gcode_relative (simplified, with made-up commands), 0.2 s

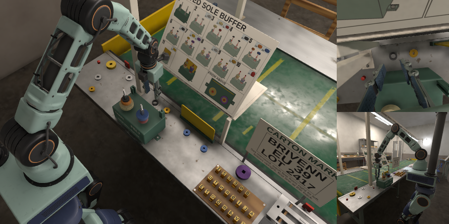R 525 93 95, 5 1 -100, 16 -99 0, 43. Base. Camera 36 -508 1060, 40 41 -82, 72 -70 0

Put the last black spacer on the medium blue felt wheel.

G91 G1 X9.0 Y-0.1 Z-34.3 A-0.2 B-0.5 C1.2 S42.6
